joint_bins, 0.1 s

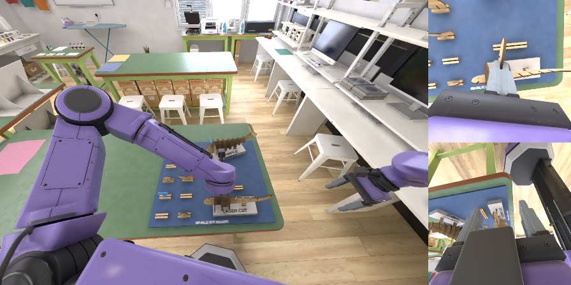R joints 160 43 -16 108 1 -66 77, 404 -381 243, -10 41 -91, -97 -24 0, 70. L joints 115 23 61 130 50 79 85, 392 36 221, 39 0 -92, -4 -100 -1, 3. Torso joints 788. Base. Camera 127 15 761, 65 13 -75, 20 -98 0

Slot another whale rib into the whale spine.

128 128 128 128 128 128 128 190 124 113 132 120 129 137 141 0 128 128 128 128
